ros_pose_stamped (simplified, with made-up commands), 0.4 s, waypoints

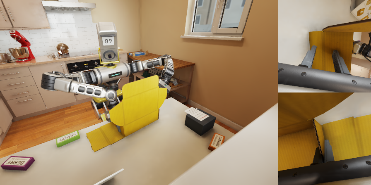R 472 -188 799, 32 -1 -95, -6 -100 -1, 2. L 481 90 895, 19 -71 -67, -27 -70 66, 43. Base. Camera 978 -420 1309, -71 53 -45, 61 79 -3
right_pose: {position: {x: 0.4717, y: -0.1881, z: 0.7992}, orientation: {x: 0.986, y: -0.030, z: 0.162, w: 0.002}}
right_gripper: {position: 0.0023}
left_pose: {position: {x: 0.4811, y: 0.0896, z: 0.8952}, orientation: {x: 0.910, y: -0.090, z: 0.143, w: 0.378}}
left_gripper: {position: 0.0431}
base: {forward: 0.0000, left: 0.0000, turn_left: 0.000}

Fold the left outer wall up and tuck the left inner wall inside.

right_pose: {position: {x: 0.4732, y: -0.1896, z: 0.7932}, orientation: {x: 0.985, y: -0.030, z: 0.167, w: 0.003}}
right_gripper: {position: 0.0000}
left_pose: {position: {x: 0.4786, y: 0.0536, z: 0.8752}, orientation: {x: 0.926, y: -0.088, z: 0.149, w: 0.336}}
left_gripper: {position: 0.0520}
base: {forward: 0.0000, left: -0.0002, turn_left: -0.001}
